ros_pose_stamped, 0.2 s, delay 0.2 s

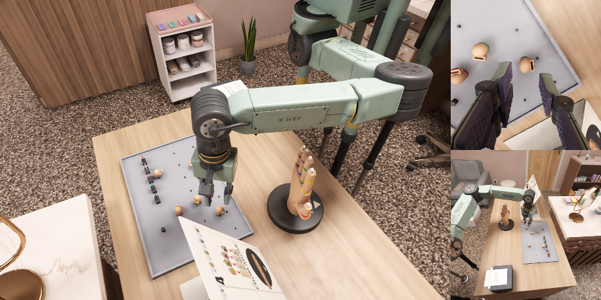R 669 245 87, 0 0 -100, -76 65 0, 29. Base. Camera 815 594 658, -30 -61 -74, -88 47 -3
pose: {position: {x: 0.6690, y: 0.2446, z: 0.0870}, orientation: {x: -0.421, y: 0.907, z: 0.000, w: 0.003}}
gripper: {position: 0.0292}
base: {forward: 0.0000, left: 0.0000, turn_left: 0.000}

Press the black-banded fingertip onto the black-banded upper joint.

pose: {position: {x: 0.6683, y: 0.2458, z: 0.0691}, orientation: {x: -0.429, y: 0.903, z: 0.001, w: 0.003}}
base: {forward: -0.0001, left: 0.0002, turn_left: 0.000}
